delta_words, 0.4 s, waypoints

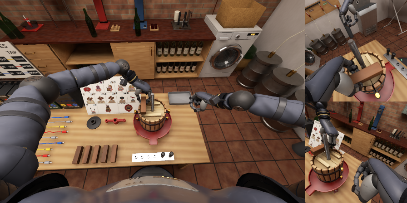R 198 508 315, -38 92 -10, -26 0 97, 0, tips 17 40 106, 19 51 107, 6 44 68, -10 41 61, -21 40 55. L -53 554 394, -5 96 -26, -100 -6 -3, 25, tips 15 -27 124, 24 -67 125, 6 -68 125, -10 -42 56, -22 -42 51. Base. Head 0 55. Camera 831, 0 82 57, 100 0 0

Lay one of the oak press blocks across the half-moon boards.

R left 1 near 1 open 1t500501499i500498500m500500500r500500500l500500500 L right 23 down 5 near 5 tipaway 0 close 15t501483495i499508498m499508497r500500500l500500500 B500500500
